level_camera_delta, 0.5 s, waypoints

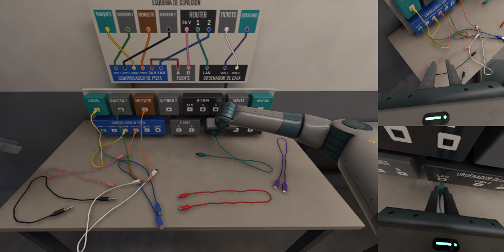R 140 519 647, 0 82 57, 100 0 1, 16. L -550 344 359, 32 82 47, 82 0 -57, 30. Base. Head 0 36. Camera 589, 0 59 81, 100 0 0

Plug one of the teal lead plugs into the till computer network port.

R499500507500500500484 L500500500500500500500 B500500500
